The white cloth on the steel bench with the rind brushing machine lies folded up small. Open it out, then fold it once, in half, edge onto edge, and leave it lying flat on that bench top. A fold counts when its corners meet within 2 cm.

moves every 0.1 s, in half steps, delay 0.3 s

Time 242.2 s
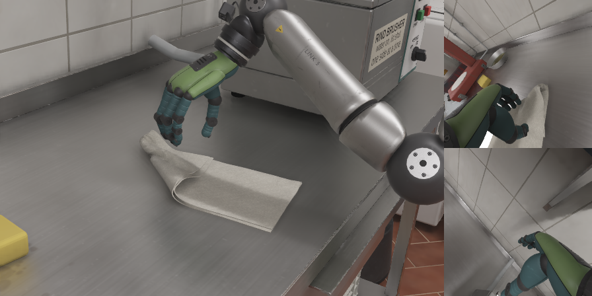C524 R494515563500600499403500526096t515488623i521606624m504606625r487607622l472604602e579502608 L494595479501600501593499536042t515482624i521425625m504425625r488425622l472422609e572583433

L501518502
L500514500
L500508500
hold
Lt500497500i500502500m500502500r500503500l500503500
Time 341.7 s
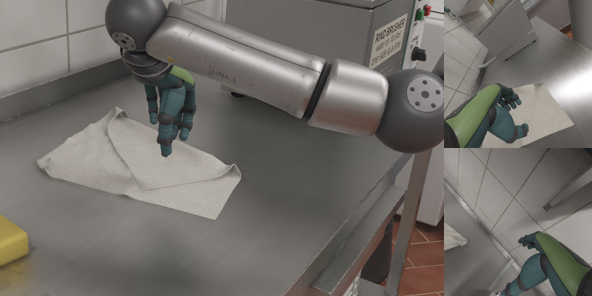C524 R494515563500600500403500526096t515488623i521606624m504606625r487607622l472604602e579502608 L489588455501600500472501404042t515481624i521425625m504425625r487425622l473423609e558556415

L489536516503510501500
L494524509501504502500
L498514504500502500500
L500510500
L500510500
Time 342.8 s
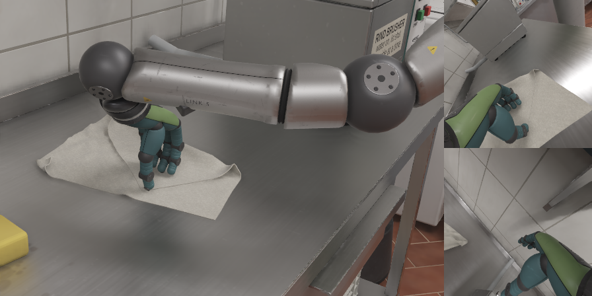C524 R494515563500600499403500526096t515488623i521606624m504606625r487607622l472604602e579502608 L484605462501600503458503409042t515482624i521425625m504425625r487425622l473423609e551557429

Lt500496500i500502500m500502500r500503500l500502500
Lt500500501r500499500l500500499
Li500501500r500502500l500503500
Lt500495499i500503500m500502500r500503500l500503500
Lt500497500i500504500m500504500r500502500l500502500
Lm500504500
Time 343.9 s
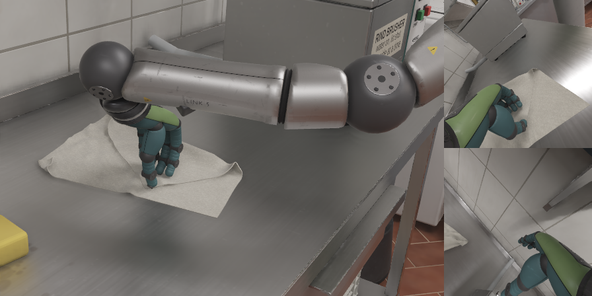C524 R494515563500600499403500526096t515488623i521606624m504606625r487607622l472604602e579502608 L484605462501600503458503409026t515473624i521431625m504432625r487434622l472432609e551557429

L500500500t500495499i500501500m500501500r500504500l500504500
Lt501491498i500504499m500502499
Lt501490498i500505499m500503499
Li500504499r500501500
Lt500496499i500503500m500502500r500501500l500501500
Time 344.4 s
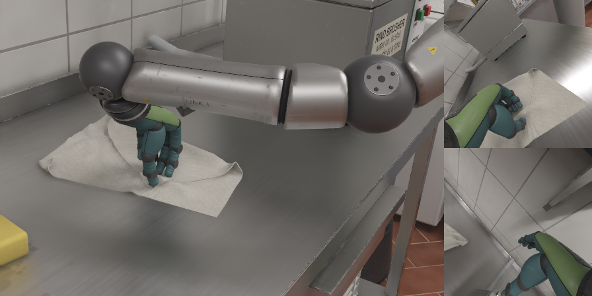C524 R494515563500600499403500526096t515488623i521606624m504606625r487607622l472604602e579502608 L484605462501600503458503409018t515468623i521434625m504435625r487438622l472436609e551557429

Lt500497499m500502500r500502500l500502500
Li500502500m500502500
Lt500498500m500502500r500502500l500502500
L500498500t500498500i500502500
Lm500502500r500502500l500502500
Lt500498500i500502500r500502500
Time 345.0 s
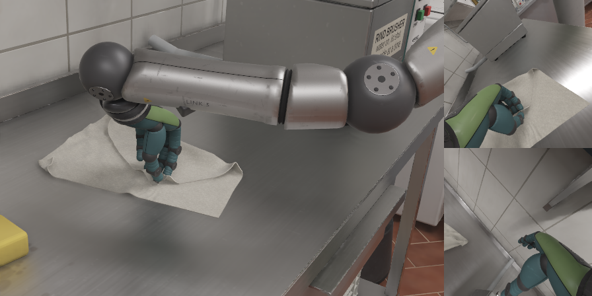C524 R494515563500600499403500526096t515488623i521606624m504606625r487607622l472604602e579502608 L484605462501600503458503409003t516458621i521441624m504440624r487441622l472439609e551557429

Li500503499m500502499r500502500l500502500
Lt500497499r500502500
Li500503499m500502500l500502500
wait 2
L503490505t500497499
L507480508i499504499r500501500
L507476508
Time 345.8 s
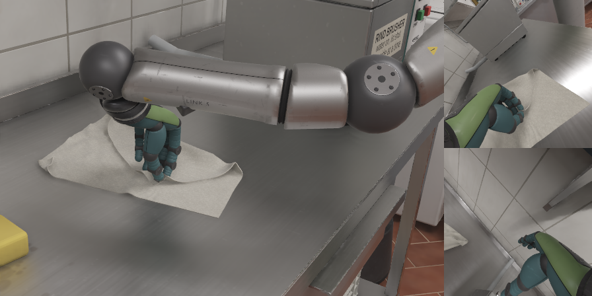C524 R494515563500600499403500526096t515488623i521606624m504606625r487607622l472604602e579502608 L484605462501600503458503409000t516456622i521442624m504443624r487445622l472443609e551557429

L507478508
L505486504t500496499m500501500
hold
Li500504499
Ll500501500
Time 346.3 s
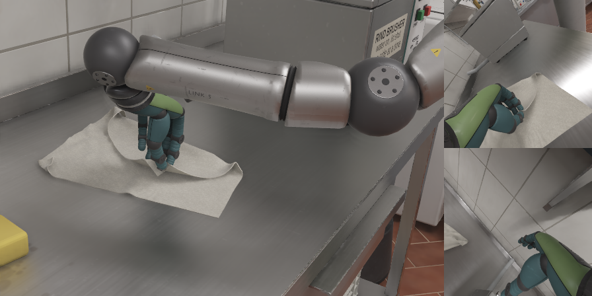C524 R494515563500600499403500526096t515488623i521606624m504606625r487607622l472604602e579502608 L485600463501600503458503409000t516457622i520442625m504443624r487446622l472443609e551557427

Lr500501500
L501498502m500502500
L507482508500502500500
L514464515500504500500i500505498
L524446528498508501500t500495499m500501499l501501500
L534434540498510501500e503490482
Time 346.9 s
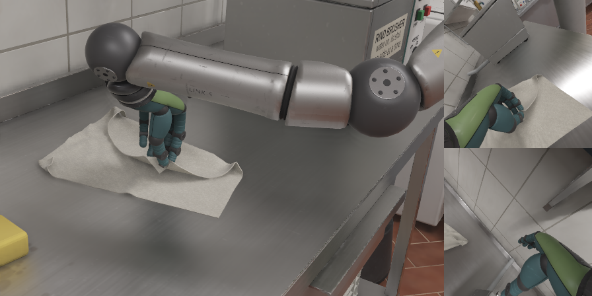C524 R494515563500600499403500526096t515488623i521606624m504606625r487607622l472604602e579502608 L486599464502600503458503409000t516457622i521442625m504444625r487447622l472444609e552557427

L545434552500512500500i500505499e501478471
L554444558500512500500m500502499r500501500e501480474
L558456565500512500500t501495498e502496492
L560468569500512500500t501494498i499506498l500501500e501508506
L563486569502512499500
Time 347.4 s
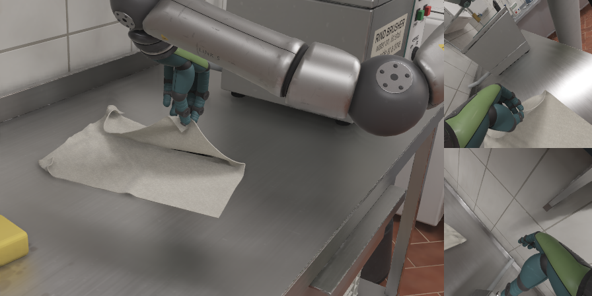C524 R494515563500600499403500526096t515488623i521606624m504606625r487607622l472604602e579502608 L495584474501600502450502413000t515456623i521442625m504444625r488447622l473445609e552555423

L564504571502512499500
L564520571500512500500i500506498
L562532568500512500500
L556548562500512500500
L549560554500510500500r500501500
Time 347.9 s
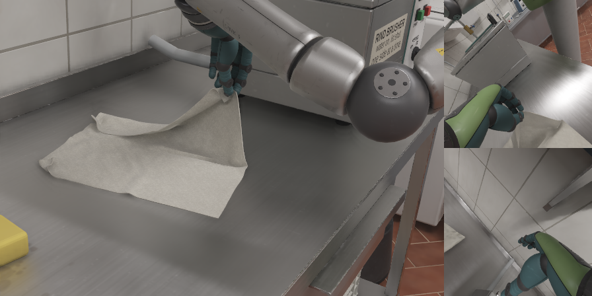C524 R494515563500600499403500526096t515488623i521606624m504606625r487607622l472604602e579502608 L511580492500600501441501419000t515456623i521442625m504445624r488448622l473446609e553557424

L538558543500508500500
L528550530500508500500
L519542519500506500500
L515540517500506500500
L513538513500506500500
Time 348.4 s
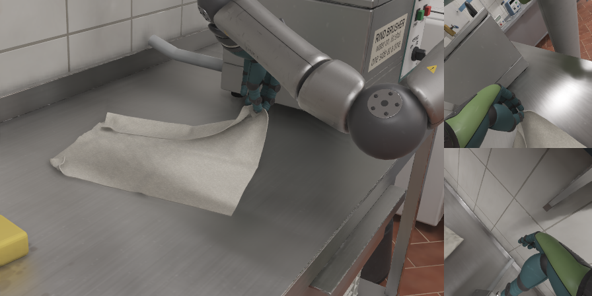C524 R494515563500600500403500526096t515488623i521606624m504606625r487607622l472604602e579502608 L524593507500600500433500425000t516456623i521442625m504445624r488449622l473446609e556566430

L509534511
L506520506500502500500
hold
hold
hold
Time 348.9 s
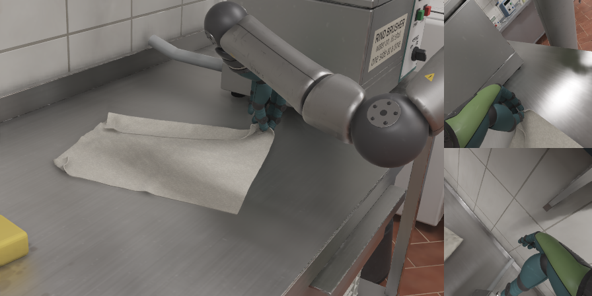C524 R494515563500600499403500526096t515488623i521606624m504606625r487607622l472604602e579502608 L528603511500600500430500429000t516456623i521442625m504445624r488449622l473446609e558570433

hold
L500498500t500497499i500504499m501500500r500498500l499498501
L501496502t500508501i500495500m500492501r500491501l499491502
L502496503t499521502i500486500m500484501r500479501l499483501
L502496503t500524501i500483500m500483500r500484500l500481500
L501496502m500488500l501490499
L501494502500498500500t500508500r500493499l501492499
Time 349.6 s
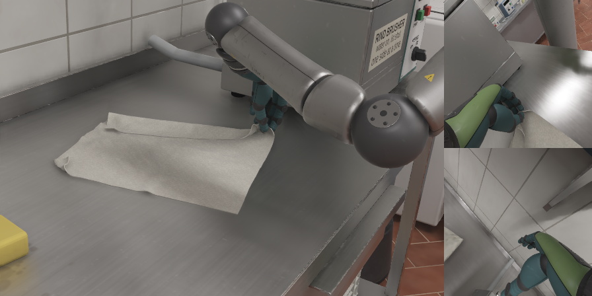C524 R494515563500600499403500526096t515488623i521606624m504606625r487607622l472604602e579502608 L528603511500600500430500429005t515460623i521440625m504440625r487443622l472440610e559570433

L502482503500492500500
L501466502500484500500
L497456499500476500500
L489454497500470500500
L467458492500464500500
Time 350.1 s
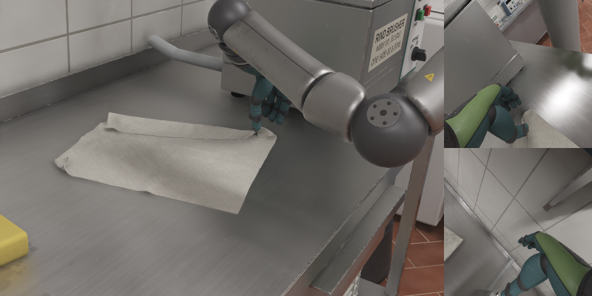C524 R494515563500600499403500526096t515488623i521606624m504606625r487607622l472604602e579502608 L528600512500600500433500426042t515482624i521425625m504425625r487425621l472423609e558570433

L444464485500462500500
L432468485500462500500
L430470489500464500500
L432474492500464500500
L437474496500464500500
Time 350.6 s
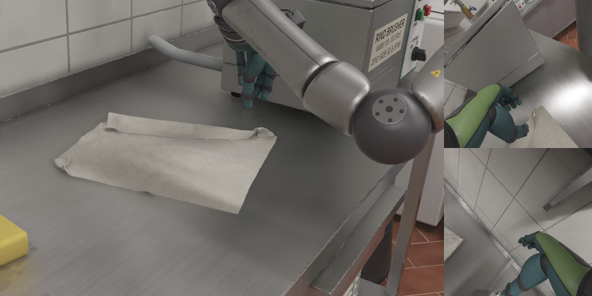C524 R494515563500600499403500526096t515488623i521606624m504606625r487607622l472604602e579502608 L520589509500600500458500409042t515482624i521425625m504425625r487424621l472422609e558567429

L436476499498464501500
L436478502498466501500
L444484501500470500500
L457488503500476500500
L475492501
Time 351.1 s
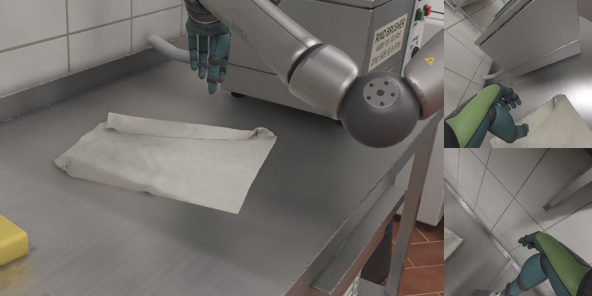C524 R494515563500600500403500526096t515488623i521606624m504606625r487607622l472604602e579502608 L502582508500600499492499400042t515482624i521425625m504425625r487424621l472422609e553562431

L494496501499496503500
hold
L500502500500500500500
hold
L500500500
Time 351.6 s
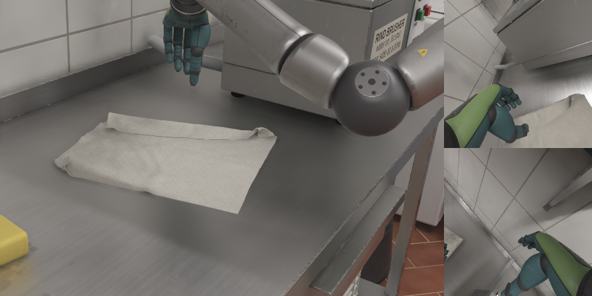C524 R494515563500600499403500526096t515488623i521606624m504606625r487607622l472604602e579502608 L494579508500600499506499400042t515482624i521425625m504425625r487424621l472422609e551560433

L497500499
L483506499500498500500
L465512500500496500500
L441518498503494501500
L422522498503492501500
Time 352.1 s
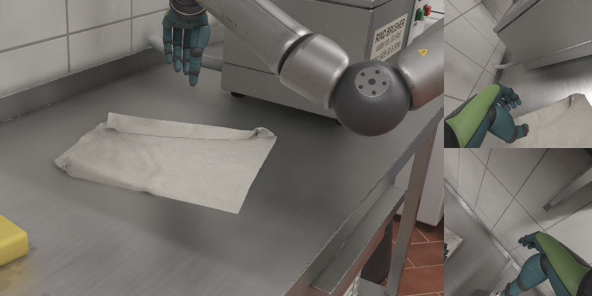C524 R494515563500600499403500526096t515488623i521606624m504606625r487607622l472604602e579502608 L493579508500600499506499400042t515482624i521425625m504425625r487424621l472422609e551560434

L412526497503490501500
L407526498501490502500
L409526497501490502500
L417524499501492502500
L434520500502494503500
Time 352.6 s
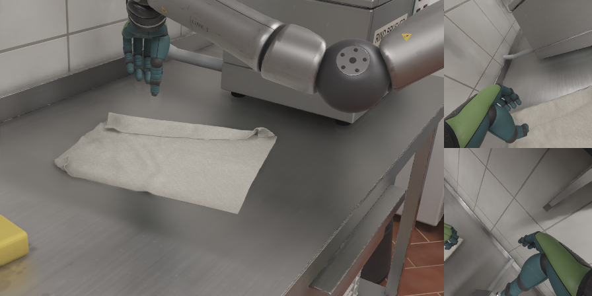C524 R494515563500600500403500526096t515488623i521606624m504606625r487607622l472604602e579502608 L474585508501600502513501401042t515482624i521425625m504425625r487424621l472422609e546556442

L458512500501494502500
L477506497
hold
hold
hold
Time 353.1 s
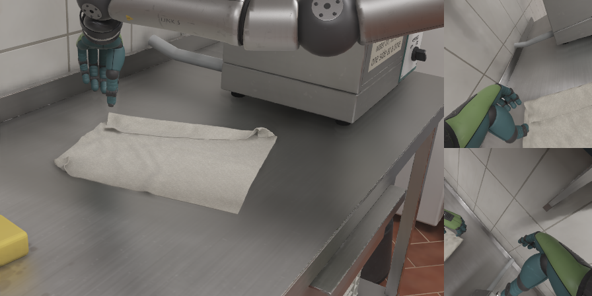C524 R494515563500600500403500526096t515488623i521606624m504606625r487607622l472604602e579502608 L457590507500600503520503402042t515482624i521425625m504425625r487424621l472422609e539542459

L510514505501508502500t500496500i500502500m500503500r500503500l500502500
L523528512500518500500t500494500i500504500m500505500r500505500l500504500
L535544516500526500500i500504500m500505500l500504500
L540548520500528500500t500498500i500501500m500501500r500503500l500504500
L536544518500526500500t500494499i500502500m500501500
L527532514500520500500t500499500i499500500
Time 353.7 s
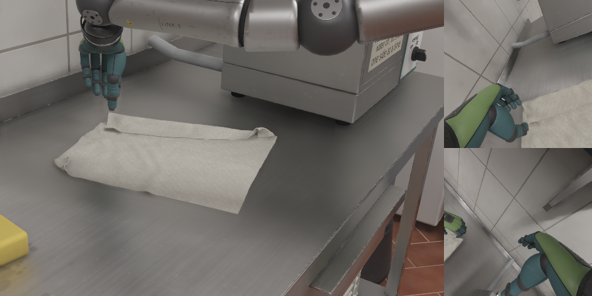C524 R494515563500600499403500526096t515488623i521606624m504606625r487607622l472604602e579502608 L459593508500600503514503401036t515479625i521427625m504427625r487427621l472424609e539543461

L513520506500510500500t500496499i500502500m500502500
L504514502t500502500m500501500
L500512500
L500510500
L500506500
